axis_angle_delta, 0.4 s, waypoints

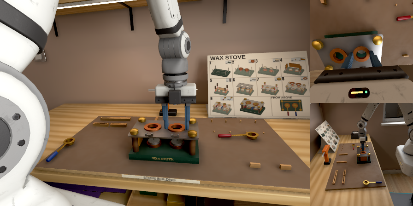R 482 -88 99, 0 0 -100, 15 -99 0, 49. Base. Camera -13 -204 329, 90 33 -30, 32 -94 -6

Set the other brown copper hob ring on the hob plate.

position: 0.0 0.0 0.0; rotation: 0.27 -0.96 0.00 0.5; gripper: 5.9
base: 0.0 0.0 0.0
